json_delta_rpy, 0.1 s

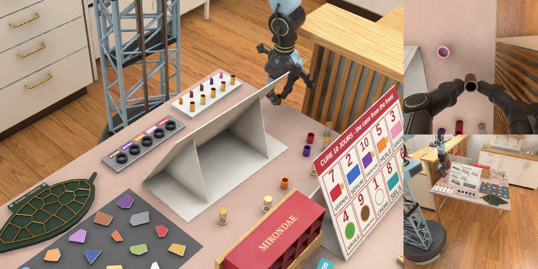R 642 -27 924, 1 5 -100, 6 100 5, 17, tips 0 -21 176, 30 112 167, 0 19 178, -30 112 167. Base. Camera 1418 -1150 1982, -52 52 -68, 69 72 2

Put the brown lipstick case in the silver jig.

{"arm": {"position": {"x": -14.7, "y": -16.9, "z": 6.3}, "rotation": {"roll": 0.1, "pitch": 0.0, "yaw": -1.4}, "grip": 0.01, "index": {"index_x": 0.0, "index_y": -2.4, "index_z": 1.8}, "middle": {"middle_x": 0.0, "middle_y": -1.4, "middle_z": 0.0}, "ring": {"ring_x": 0.0, "ring_y": -2.4, "ring_z": 1.8}}}
